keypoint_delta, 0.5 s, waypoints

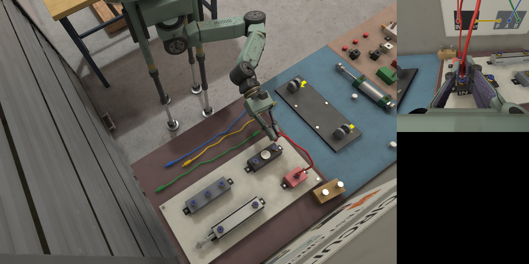R 188 829 385, 41 26 -88, -91 0 -42, 10. Base. Camera 960, -8 90 44, 100 9 0

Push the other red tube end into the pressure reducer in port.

R506509491490488493509488502 B500500500
